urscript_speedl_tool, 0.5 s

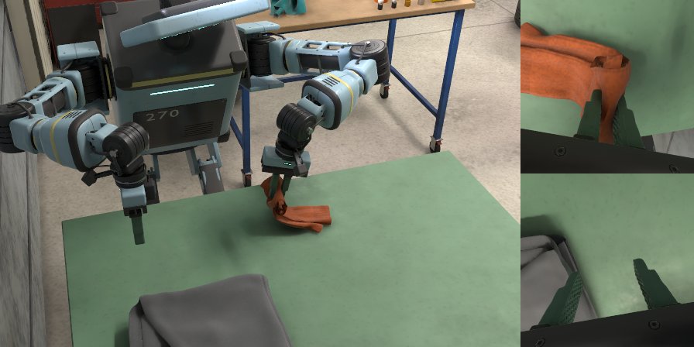R -264 928 1075, 2 100 -9, -24 9 97, 61. L 40 1002 1296, -20 98 -2, -98 -20 -6, 14. Base. Camera 1091, 0 59 81, 100 0 0

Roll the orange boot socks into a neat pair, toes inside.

speedl(in_tool([0.000, 0.000, 0.000, 0.00, 0.00, 0.00]), a=5) # right
rq_move(114) # right
speedl(in_tool([0.000, 0.002, 0.020, -0.12, 0.00, 0.00]), a=5) # left
rq_move(233) # left
set_base([0.000, 0.000, 0.000])
